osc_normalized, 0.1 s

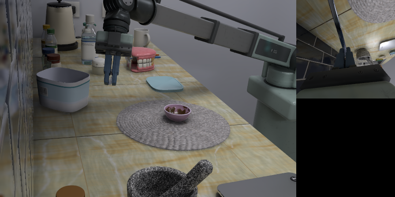R 946 471 1082, 18 52 -83, -96 26 -5, 8. Camera 1123 1359 1397, -28 -88 -37, -96 28 6

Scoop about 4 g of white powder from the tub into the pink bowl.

[-0.069, 0.062, -0.016, 0.001, -0.001, -0.061, 1.00]
